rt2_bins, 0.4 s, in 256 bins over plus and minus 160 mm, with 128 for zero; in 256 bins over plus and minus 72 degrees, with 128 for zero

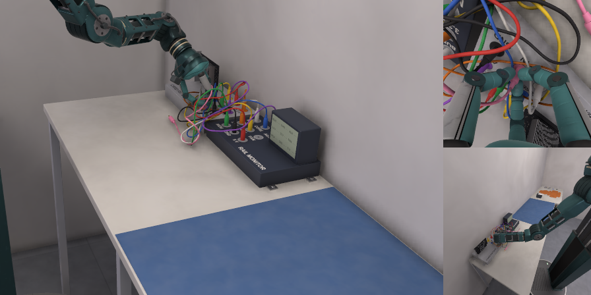R 577 -109 60, 30 -30 -91, 29 93 -21, 6, tips 0 -12 152, 9 5 150, -10 6 151. Base. Camera -589 -1072 677, 71 54 -45, 63 -77 6

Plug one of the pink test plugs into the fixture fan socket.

0 127 129 139 128 128 128 254 128 120 132 137 133 135 119 132 136 128 128 128
